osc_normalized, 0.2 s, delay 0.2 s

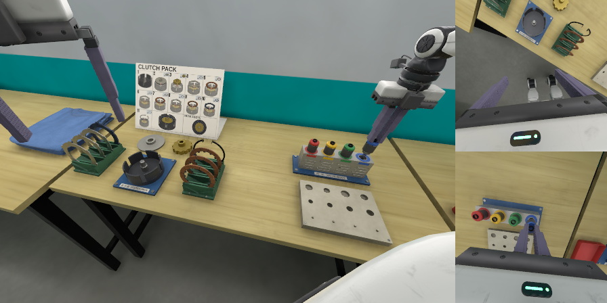R 361 -648 170, 0 0 -100, -62 -78 0, 14. L 493 87 350, 0 0 -100, 0 -100 0, 128. Base. Camera 146 -36 516, 68 -32 -66, -43 -91 0

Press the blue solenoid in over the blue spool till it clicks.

[0.000, -0.001, -0.054, 0.000, 0.000, 0.000, 1.00, 0.000, 0.000, 0.000, 0.000, 0.000, 0.000, -1.00, 0.000, 0.000, 0.000]
